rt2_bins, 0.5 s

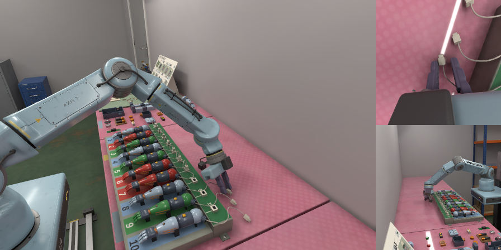R 676 -28 -12, 14 -55 -83, -87 -47 17, 23. Base. Camera 352 -501 492, 34 84 -44, 92 -39 -3

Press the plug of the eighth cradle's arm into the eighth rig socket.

0 128 128 128 128 128 126 255 128 128 128
